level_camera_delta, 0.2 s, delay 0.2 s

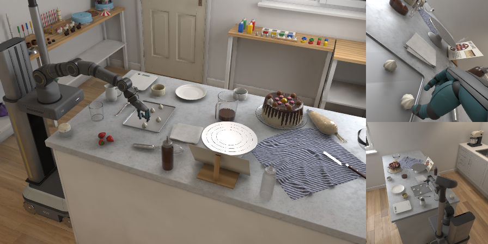R -203 1100 1622, 0 100 0, 84 0 -54, 22, tips 13 15 105, 12 63 105, 5 36 62. Base. Camera 1162, 1 57 82, 100 -1 0

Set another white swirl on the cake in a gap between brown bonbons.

R500509500500501500499t500500499i500500500m500500500 B500500500
